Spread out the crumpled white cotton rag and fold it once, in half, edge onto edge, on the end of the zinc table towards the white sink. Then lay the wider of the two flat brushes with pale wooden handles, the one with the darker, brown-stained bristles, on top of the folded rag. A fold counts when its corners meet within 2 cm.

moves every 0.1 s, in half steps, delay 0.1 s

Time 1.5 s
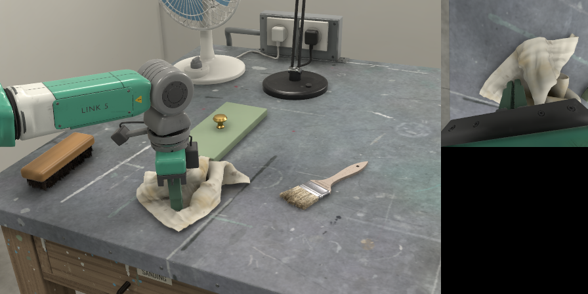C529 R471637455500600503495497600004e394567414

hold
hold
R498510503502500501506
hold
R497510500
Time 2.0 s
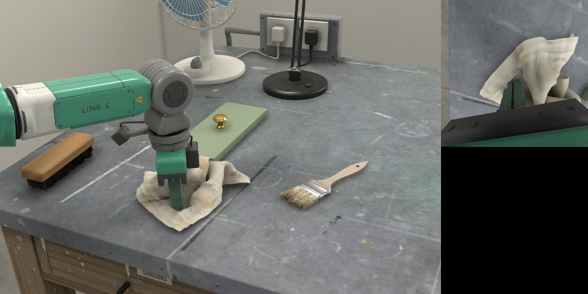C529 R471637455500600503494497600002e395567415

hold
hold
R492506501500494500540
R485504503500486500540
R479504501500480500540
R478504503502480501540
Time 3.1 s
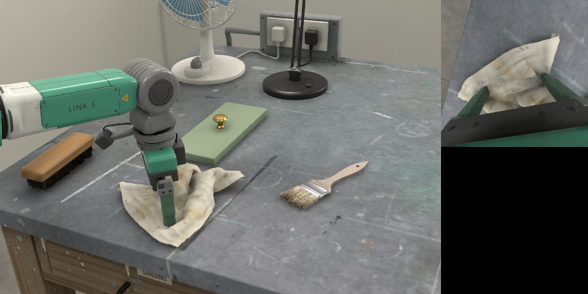C529 R465637456500600503473497596110e391566412

R490460503497502500500e499480492
R494430511496510499500e503468490
R488412521496512499500e506462489
R481400534497514500500e509458492
R478400538500514500500e509460495
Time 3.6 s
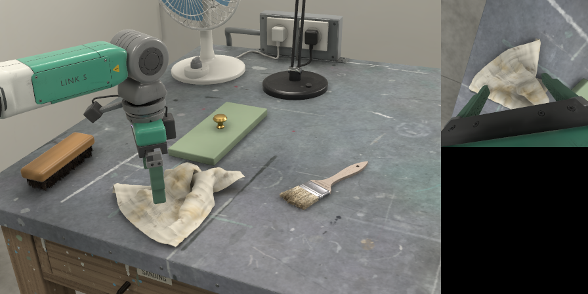C529 R462623458500600500476500597110e390561409

R477408540502514501500e511460496
R479420537502512501500e513466500
R485440529500508503500
R490460520500506500500
R494480511
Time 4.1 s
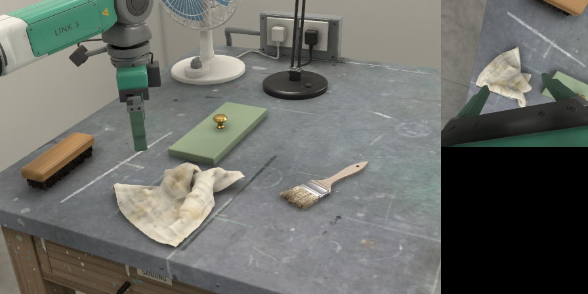C529 R457604467500600500486500599110e393552408

hold
hold
hold
hold
R522518497502482501460
R546536493502462501460
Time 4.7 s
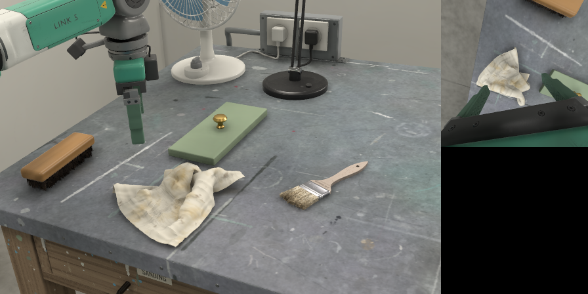C529 R457603468500600500487500599110e393551409

R572554492503440502460
R579560493503432502460
R581566494504426501460e546514538
R573570494503428500460e543512539
R558580494501444498478e535524537
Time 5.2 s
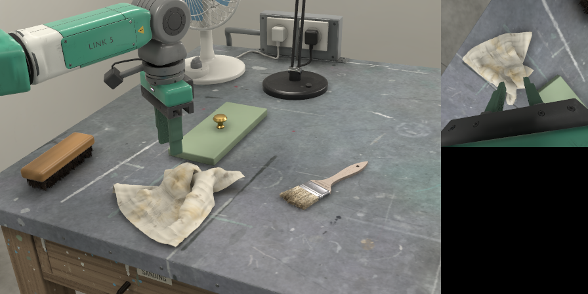C529 R472614466498600502446497584029e402554415

R542588498501468498500e527532534
R520584500501486498500
R507570501
R499550502
R499536502498500499500
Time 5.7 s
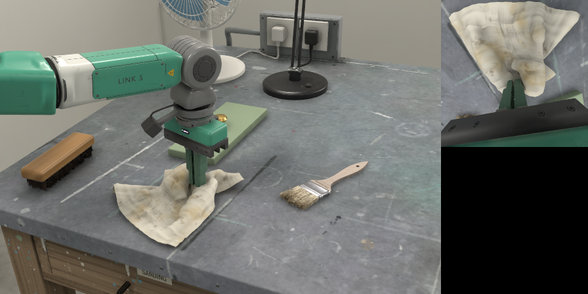C529 R480633465497600503425496566004e407561422

R499520502
hold
hold
hold
R501506506500500500540
R503506512500500500540
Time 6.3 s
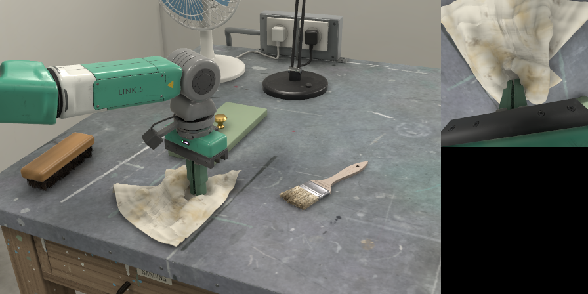C529 R480637466498600502425497566003e407563423

R506504518499500502540
R505504516499502502540
R505504516500502503540
R505506516502500501540
R503506515502500501528
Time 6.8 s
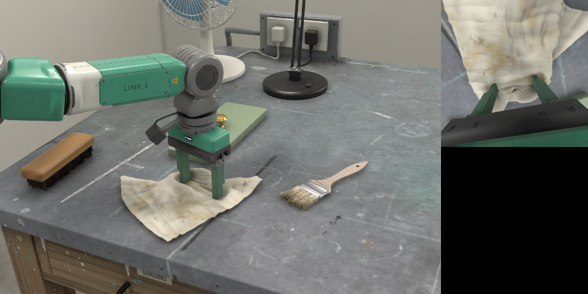C529 R482637469498600502425497566082e409563425

R503502512
R499482507499498502500
R496456502498496499500e501472488
R481426488497496498500e486458469
R464408475497494498500e470454454
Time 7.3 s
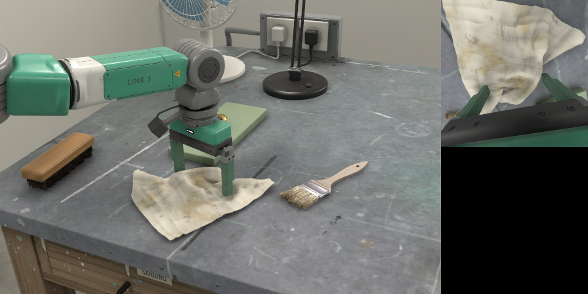C529 R483633471499600501424498565110e410562426

R447404464498494499500e456450443
R439406458500494500500
R436414458502494501500
R443420463500494503500
R456440471
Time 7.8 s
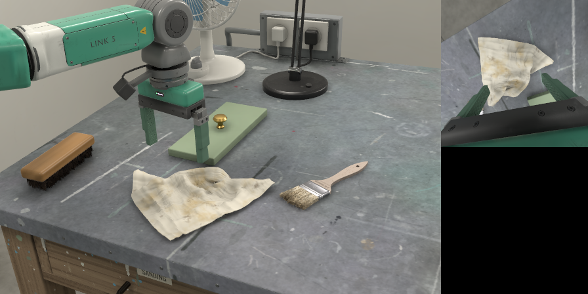C529 R471612464501600500421501562110e400551413

R472458481499496502500
R485480491
hold
R498498499
hold
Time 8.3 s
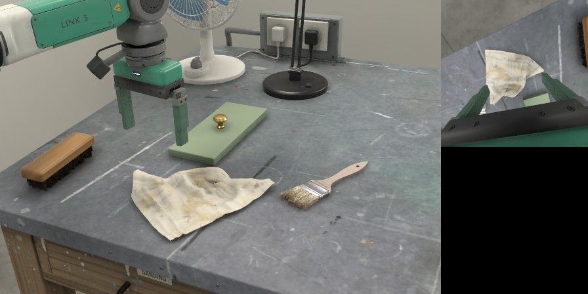C529 R465603459500600500420500559110e395547409

hold
R520518490500508500460
R542540482500516500460
R563560471502522501460e526526522
R573570468500524500460e535524530
R579576463500528500466e540526536
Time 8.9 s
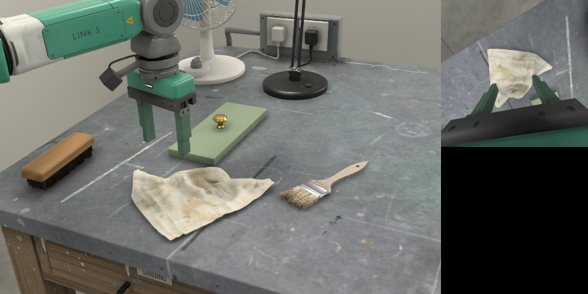C529 R471609456500600500425500566064e398550411

R581578464500528497500
R571582467500526497500
R559582473498522499500
R538572484498514499500
R522558492
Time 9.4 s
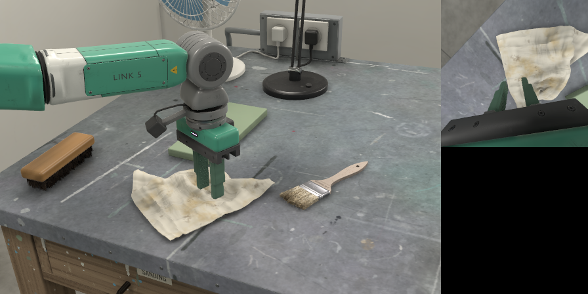C529 R488627448499600500440499580030e407558421

R506544495
R503534500
R502518501
hold
hold
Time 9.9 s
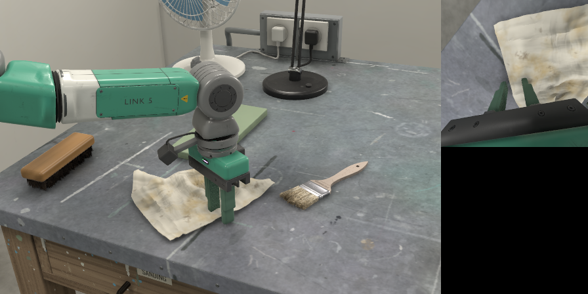C529 R491637447500600500442500582030e409563425

hold
R500504500500500500470
hold
hold
hold
hold
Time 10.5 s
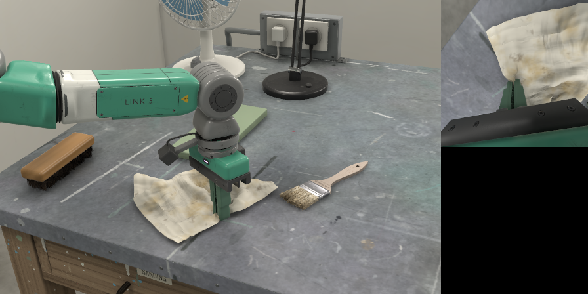C529 R491637447500600500442500582002e409563425

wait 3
R497494500e501490496
R496472505500494500500e497480490
R495444509500488500500e497468485
R495416514500484500500e498458483
R496400515500480500500e498452483
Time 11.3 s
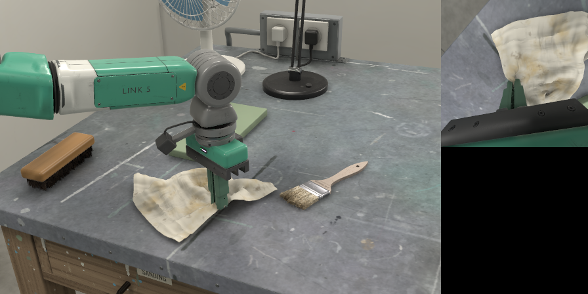C529 R490631448500600500438500579002e409560423

R499392514502478501500e504444488
R503392510502476501500
R507390508500476500500
R509390502500474500500
R512392501500474500500e515440507
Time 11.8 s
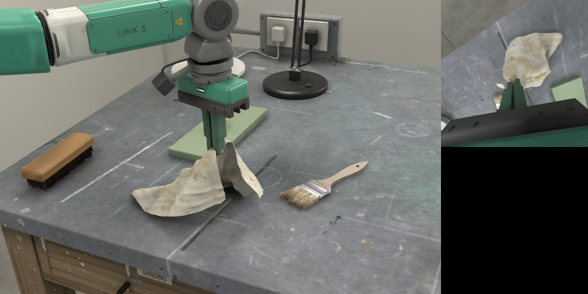C529 R491605451501600500425500566002e409547420

R513390500499476502500e514436508
R513392500499476502500e515438514
R512396501500478500500e512444514
R512408501500480500500
R508430499500484500500
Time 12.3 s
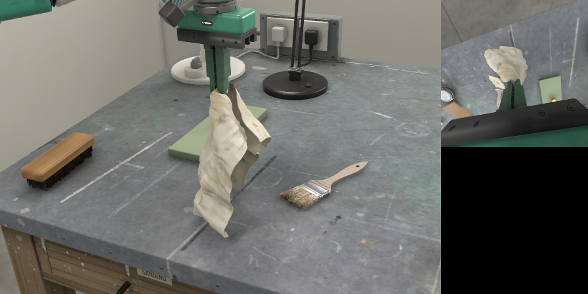C529 R493579451500600500413500550002e412533422

R504460501
hold
R500500500
hold
hold
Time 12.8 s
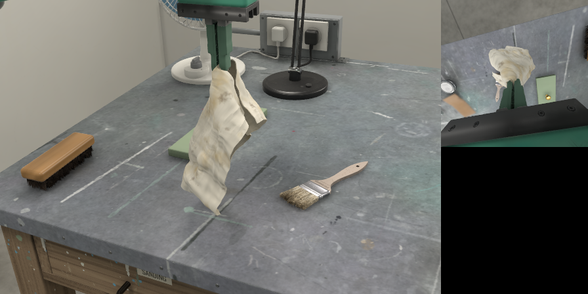C529 R494572451500600500411500545002e413528424

hold
hold
hold
hold
hold
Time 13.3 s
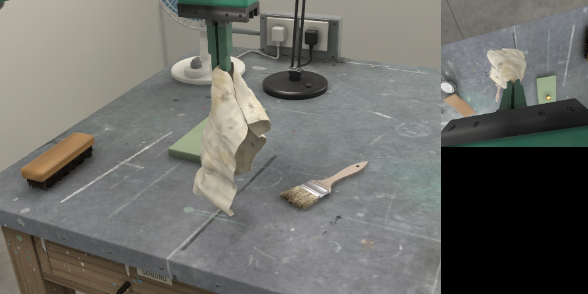C529 R494572451500600500411500545002e413529424

hold
hold
hold
R491526505
R479552511498500496500
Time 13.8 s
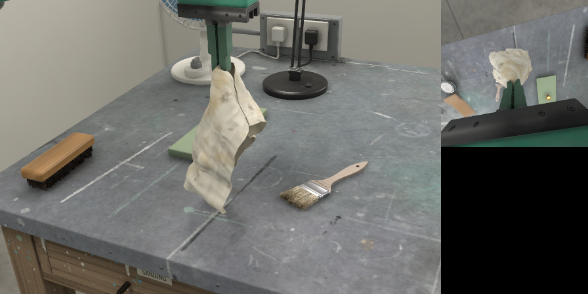C529 R494572451500600500411500545002e413529424

R465578516498500493500
R460582519498500493500e469544465
R456584524498500493500
R452580526496500495500
R448578528495500491500
